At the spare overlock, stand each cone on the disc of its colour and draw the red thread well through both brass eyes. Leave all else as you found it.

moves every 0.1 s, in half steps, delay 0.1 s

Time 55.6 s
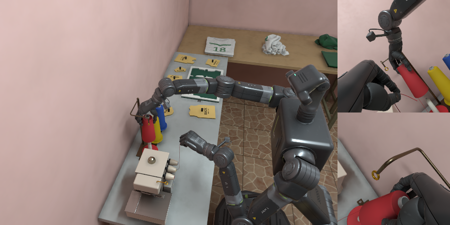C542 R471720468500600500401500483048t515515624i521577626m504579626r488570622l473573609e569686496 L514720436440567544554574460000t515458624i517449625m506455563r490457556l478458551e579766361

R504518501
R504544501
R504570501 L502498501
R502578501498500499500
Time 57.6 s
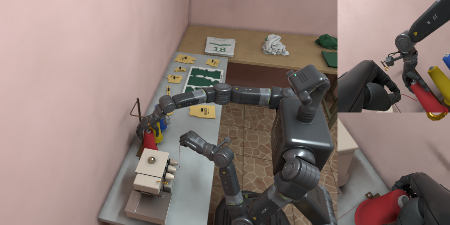C542 R471746468500600500401500483071t515504624i521590626m504590626r488589621l473592608e569699500 L514720436440567544554574460000t515458624i517449625m506455563r490457556l478458551e579766361

hold
hold
hold
hold
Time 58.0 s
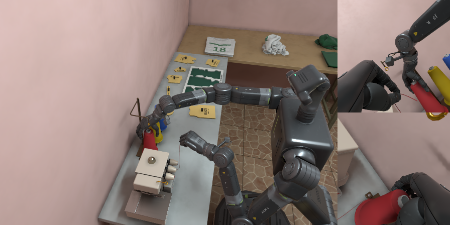C542 R471746468500600500401500483070t515504624i521589626m504589626r488590621l473592608e569699500 L514720436440567544554574460000t515458624i517449625m506455563r490457556l478458551e579766361

hold
R502460501t500498500i500502500m500502500r500501500l500501500
R504420501499500502500t500497500i500503500m500503500r500503500l500503499 L502498501504498499500
R510388503496498507500t500497500 L498492501518486495500
R520392503491496516500 L491488504532474490500e529522560
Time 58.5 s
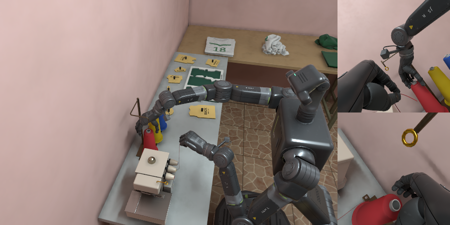C542 R471736468499600499401499483074t515502624i521591626m504591626r487592621l473593608e569696500 L514720436440566544555575462000t515458624i517449625m506455563r490457556l478458551e580766361

R530412510486494527500 L488486507541468488500e527518561
R542442514482494536500 L485486508541468488500e519512551
R546460513476492543500 L486484506543468487500e514506549
R549460509471484552500 L482482505548462484500e509502558
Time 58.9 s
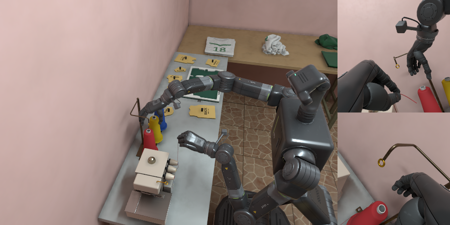C542 R477721469480597490404478480076t515501624i521592626m504592626r487593621l473594607e575692516 L511717437435559548566575496000t515458624i517449625m506455563r490457556l478458551e585770372

R548456507468478558500 L481480507555456482500e501496566
R538460504467470559500 L481480509559454483500e492488568
R525466499468466556500 L481480507556456484500e481482561
R511478497477472539500e528506528 L485486502541468488500e480484542
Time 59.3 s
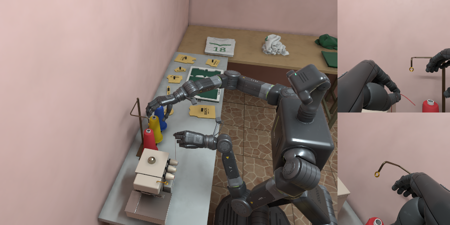C542 R484712470448578464425439475076t515501624i521592626m504592626r488593621l473594607e588703536 L506713439428549549568560541000t515458624i517449625m506455563r490457556l478458551e585769384

R500486494487484525500e510466515 L490490499527480493500e484486527
R494488492491492516500e498420506 L495492496518486495500e489490518
R500492494492490512500e496400499 L497492497516488496500e488490515
R504490501492488512500e497420495 L498492499514488495500e488490515
